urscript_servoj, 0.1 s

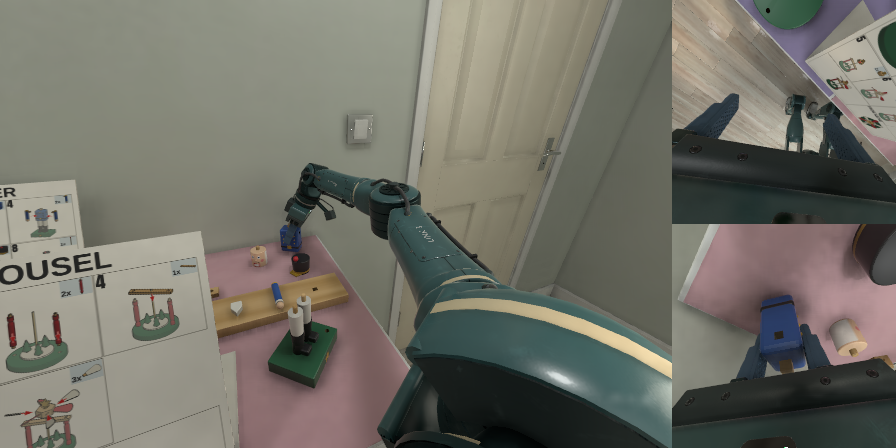R joints 97 51 -103 35 -63 72 132, 619 -522 47, 37 20 -91, -47 88 0, 40. L joints -23 139 39 87 -46 97 -154, 429 307 278, 0 0 -100, 0 -100 0, 110. Torso joints 244. Base. Head -52 25. Camera 86 -72 403, 56 -71 -42, -78 -62 0
servoj([1.6904, 0.8877, -1.8059, 0.6054, -1.0931, 1.2489, 2.3014]) # right
rq_move(162) # right
servoj([-0.3936, 2.4217, 0.6833, 1.5122, -0.8042, 1.6984, -2.6872]) # left
rq_move(0) # left
set_torso([0.244])
set_base([0.000, 0.000, 0.0000])
set_head([-0.9018, 0.4342])

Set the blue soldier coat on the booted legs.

rq_move(255) # right
